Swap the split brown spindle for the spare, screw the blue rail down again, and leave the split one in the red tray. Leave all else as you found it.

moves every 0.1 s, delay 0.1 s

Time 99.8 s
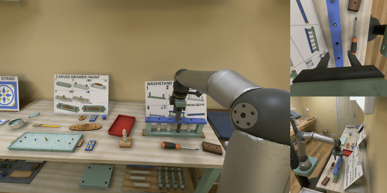C531 R542612376499600499495499400060e551535288

R500516500
R500508500
R500502500
hold
R500500500500500500460
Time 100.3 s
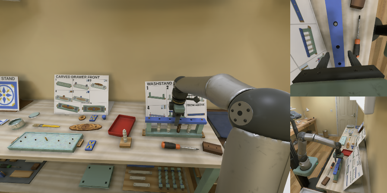C531 R542620376500600500495500400060e551536290

R500500500500500500460
R500501500500500500460
R500501500500500500490
R500500500500500500490
R500500500500500500490
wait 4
R500498500
R500494500
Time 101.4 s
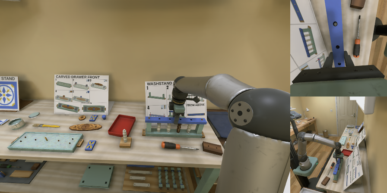C531 R542620376500600500495500400033e551536290

R500490500
R500487500
R500486500
R500487499
R500492500
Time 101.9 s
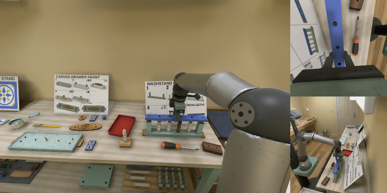C531 R542614376500600500495500400033e551535288

hold
hold
hold
R497500490
R494500479
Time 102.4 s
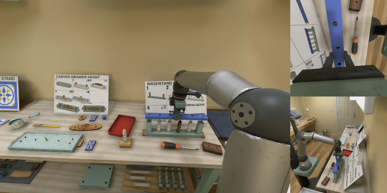C531 R542613376500600500495500400033e550535288

R489500467
R485504460
R480511459
R477518463
R474525469
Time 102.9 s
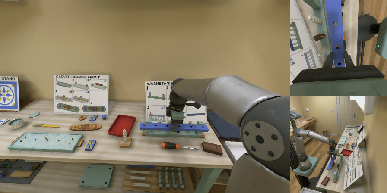C531 R534616357500600501495501400033e543530272

R472529473
R471532476
R472532478
R477531481
R483530486
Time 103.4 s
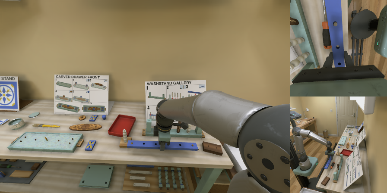C531 R519633343500600500495500400033e538528267

R490526493
R496522497
R500517500
R500512500500500500517
R500506500
